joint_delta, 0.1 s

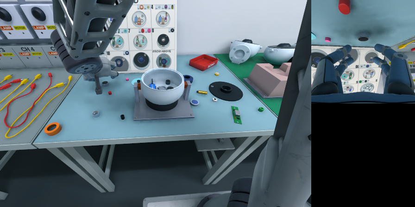R joints -48 13 117 -79 28 13, 794 372 810, 76 15 -63, -20 98 0, 54, tips 18 -35 147, 18 35 147, -18 34 147, -18 -34 147. Torso joints 95. Base. Head -4 43. Camera 317 184 1071, 73 -5 -68, -7 -100 0

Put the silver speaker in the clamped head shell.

R507502459674515337501i500501500m500500500r500500500 B500500500 E499500
